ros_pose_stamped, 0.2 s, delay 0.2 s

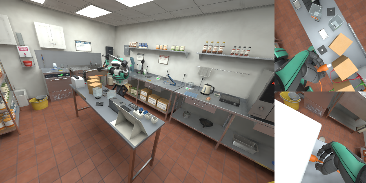R 444 -663 914, 19 28 -94, -32 -89 -33, 14, tips 14 29 124, 24 66 125, 7 49 126, -10 40 66, -22 39 60. L 363 -22 1349, 7 -71 -70, -6 -71 70, 16, tips 16 -30 124, 25 -61 126, 7 -62 125, -10 -43 56, -22 -42 51. Base. Camera 1564 1535 1679, -77 -50 -38, -57 81 9
right_pose: {position: {x: 0.4443, y: -0.6631, z: 0.9136}, orientation: {x: -0.970, y: 0.175, z: -0.070, w: 0.156}}
right_gripper: {position: 0.0140}
right_thumb: {thumb_x: 0.0145, thumb_y: 0.0289, thumb_z: 0.1244}
right_index: {index_x: 0.0238, index_y: 0.0663, index_z: 0.1253}
right_middle: {middle_x: 0.0066, middle_y: 0.0494, middle_z: 0.1262}
right_ring: {ring_x: -0.0098, ring_y: 0.0403, ring_z: 0.0658}
right_little: {little_x: -0.0216, little_y: 0.0392, little_z: 0.0597}
left_pose: {position: {x: 0.3629, y: -0.0222, z: 1.3490}, orientation: {x: 0.923, y: -0.015, z: 0.045, w: 0.382}}
left_gripper: {position: 0.0159}
left_thumb: {thumb_x: 0.0160, thumb_y: -0.0304, thumb_z: 0.1242}
left_index: {index_x: 0.0249, index_y: -0.0609, index_z: 0.1258}
left_middle: {middle_x: 0.0073, middle_y: -0.0619, middle_z: 0.1252}
left_ring: {ring_x: -0.0104, ring_y: -0.0432, ring_z: 0.0560}
left_little: {little_x: -0.0220, little_y: -0.0417, little_z: 0.0507}
base: {forward: 0.0000, left: 0.0000, turn_left: 0.000}

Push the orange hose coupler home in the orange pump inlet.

right_pose: {position: {x: 0.4448, y: -0.6629, z: 0.9142}, orientation: {x: -0.970, y: 0.175, z: -0.070, w: 0.156}}
right_gripper: {position: 0.0056}
right_thumb: {thumb_x: 0.0152, thumb_y: 0.0320, thumb_z: 0.1240}
right_index: {index_x: 0.0238, index_y: 0.0600, index_z: 0.1252}
right_middle: {middle_x: 0.0059, middle_y: 0.0486, middle_z: 0.1251}
right_ring: {ring_x: -0.0098, ring_y: 0.0403, ring_z: 0.0668}
right_little: {little_x: -0.0204, little_y: 0.0391, little_z: 0.0596}
left_pose: {position: {x: 0.3628, y: -0.0219, z: 1.3491}, orientation: {x: 0.923, y: -0.015, z: 0.044, w: 0.382}}
left_gripper: {position: 0.0010}
left_thumb: {thumb_x: 0.0191, thumb_y: -0.0576, thumb_z: 0.1140}
left_index: {index_x: 0.0224, index_y: -0.0490, index_z: 0.1219}
left_middle: {middle_x: 0.0058, middle_y: -0.0480, middle_z: 0.1183}
left_ring: {ring_x: -0.0107, ring_y: -0.0427, ring_z: 0.0555}
left_little: {little_x: -0.0213, little_y: -0.0408, little_z: 0.0512}
base: {forward: 0.0000, left: 0.0001, turn_left: 0.000}
